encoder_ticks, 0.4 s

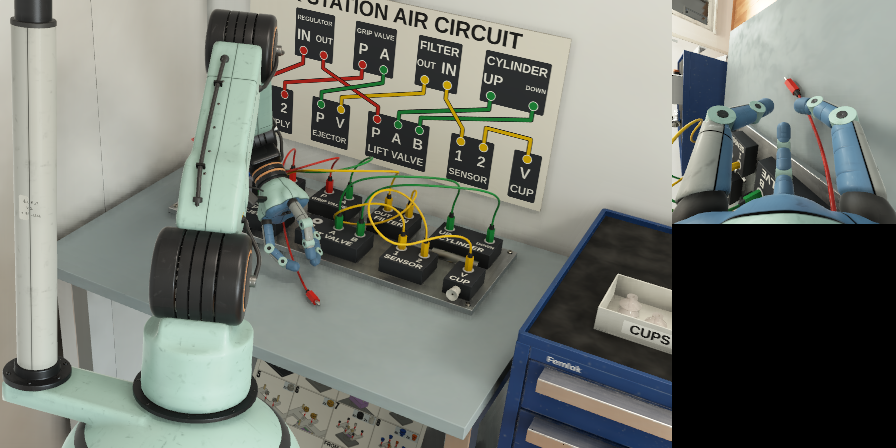R joints -15 44 90 -29 88 -18, 377 -9 53, -53 -62 -58, 39 43 -81, 28, tips 0 -22 146, 19 11 147, -19 11 147. Torso joints 261. Base. Camera -994 -445 934, 84 24 -49, 30 -95 6
1877,2551,3076,1721,3045,1847,28,0,-22,146,19,11,147,-19,11,147,261,0,0,2048

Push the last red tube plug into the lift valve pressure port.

1884,2563,3090,1717,3020,1848,28,0,-22,147,19,11,147,-20,11,147,261,0,0,2048
